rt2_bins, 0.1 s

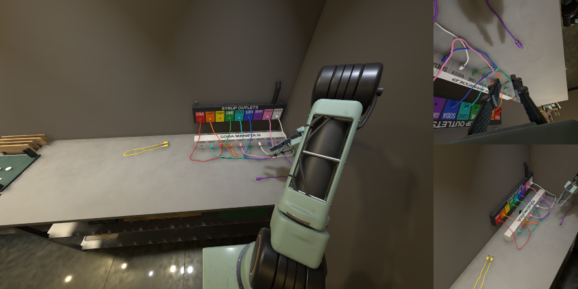R 510 -207 196, 31 52 -80, -91 41 -8, 29. Base. Head -4 44. Camera 1 130 756, 72 -5 -69, -7 -100 0

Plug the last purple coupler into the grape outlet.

0 122 134 117 131 130 143 201 128 128 128 128 128
